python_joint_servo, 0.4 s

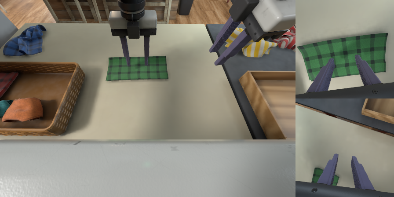R joints 133 49 -112 117 -72 83 -37, 426 -209 906, 21 0 -98, -96 -17 -20, 36. L joints 110 13 -108 80 112 -81 65, 493 41 817, 0 0 -100, 4 -100 0, 57. Torso joints 192. Base. Head 0 60. Camera 137 0 1144, 50 0 -87, 0 -100 0
right.servo_j([2.314, 0.859, -1.962, 2.039, -1.257, 1.450, -0.646])
right.gripper.move(0.036)
left.servo_j([1.920, 0.234, -1.882, 1.403, 1.949, -1.422, 1.129])
left.gripper.move(0.057)
torso.move(0.192)
base.move(0.000, 0.000, 0.000)
head.move(0.000, 1.046)

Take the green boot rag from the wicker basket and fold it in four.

left.servo_j([1.886, 0.236, -1.896, 1.419, 1.919, -1.389, 1.143])
